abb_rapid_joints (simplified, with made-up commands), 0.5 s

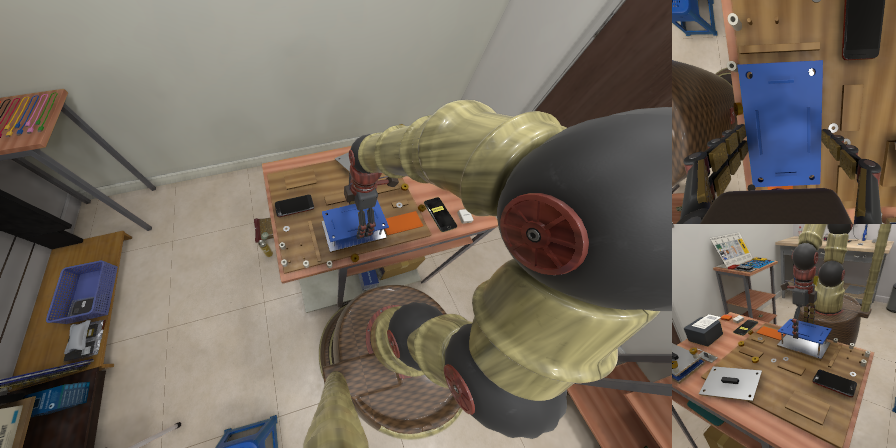R joints -4 -14 29 121 0 45 -89, 393 29 98, 0 0 -100, 100 5 0, 111. Torso joints 108. Camera 37 178 761, 46 -10 -88, -21 -98 0
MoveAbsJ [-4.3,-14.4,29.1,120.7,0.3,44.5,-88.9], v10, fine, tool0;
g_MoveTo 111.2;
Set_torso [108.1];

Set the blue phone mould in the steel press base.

MoveAbsJ [-4.2,-14.2,29.5,120.8,0.4,43.7,-89.1], v20, fine, tool0;
g_MoveTo 102.5;
